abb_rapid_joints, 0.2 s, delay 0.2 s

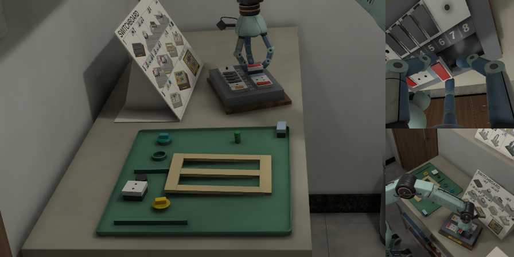R joints 49 45 69 9 63 80, 391 -460 78, -1 5 -100, -68 -73 -3, 41, tips 0 -32 147, 18 10 143, -29 17 147. Torso joints 267. Base. Camera 293 1327 770, 15 -88 -45, -99 -12 -9
MoveAbsJ [49.2,45.3,69.1,8.7,62.7,79.6], vmax, fine, tool0;
g_MoveTo 41.4;
Set_thumb [0.0,-32.1,146.6];
Set_index [17.9,10.3,143.2];
Set_middle [-28.8,16.9,146.7];
Set_torso [266.9];
Set_base [0.0,0.0,0.0];

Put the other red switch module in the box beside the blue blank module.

MoveAbsJ [49.2,47.0,67.6,8.9,64.1,78.5], vmax, fine, tool0;
g_MoveTo 26.0;
Set_thumb [0.0,-23.6,144.2];
Set_index [17.8,10.2,143.2];
Set_middle [-20.7,5.3,143.2];
Set_base [0.1,-0.1,0.0];
